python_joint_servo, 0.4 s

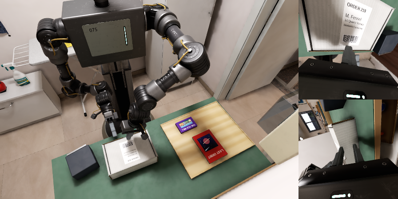R joints -3 10 -60 118 64 -36 -107, 441 -86 913, 90 8 -42, -42 -3 -91, 29. L joints 95 8 -119 97 -42 0 3, 498 -15 960, 3 -34 -94, 8 -94 34, 0. Torso joints 838. Base. Camera 896 -3 1755, -59 15 -79, 26 96 -2
right.servo_j([-0.061, 0.166, -1.039, 2.067, 1.115, -0.629, -1.867])
right.gripper.move(0.029)
left.servo_j([1.654, 0.135, -2.071, 1.690, -0.731, 0.005, 0.060])
left.gripper.move(0.000)
torso.move(0.838)
base.move(0.000, 0.000, 0.000)

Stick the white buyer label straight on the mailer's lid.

right.servo_j([-0.080, 0.285, -0.968, 2.325, 1.171, -0.763, -1.996])
right.gripper.move(0.046)
left.servo_j([1.783, 0.355, -2.064, 1.840, -0.774, 0.095, 0.002])
left.gripper.move(0.044)
torso.move(0.836)
